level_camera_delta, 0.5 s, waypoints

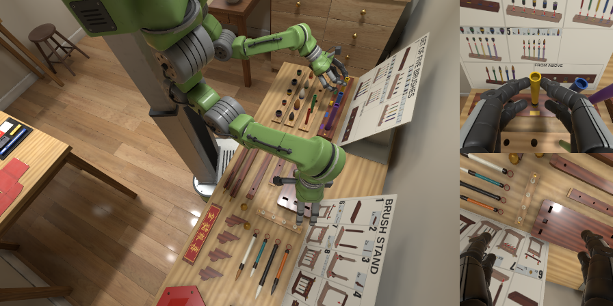R 118 688 211, 0 100 0, 7 0 100, 126, tips 18 -74 147, 18 74 147, -18 74 147, -18 -74 147. L 335 724 682, 68 65 -35, -46 0 -89, 11, tips 18 11 149, 18 -16 149, -18 -21 146, -18 21 147. Base. Camera 866, -13 87 48, 99 15 0

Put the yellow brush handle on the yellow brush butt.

R500501499500500500500i500500500m500500500r500500500 L500518500500500500489t500493497i500513496m500501500r500500500 B500500501
